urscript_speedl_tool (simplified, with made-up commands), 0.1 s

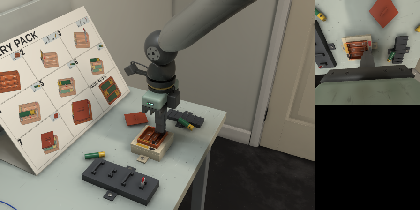R 7 536 681, 0 100 0, 44 0 90, 0. Camera 1387, 0 57 82, 100 0 0

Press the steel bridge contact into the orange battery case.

speedl(in_tool([0.000, 0.000, 0.000, 0.00, 0.00, 0.00]), a=5)
rq_move(204)
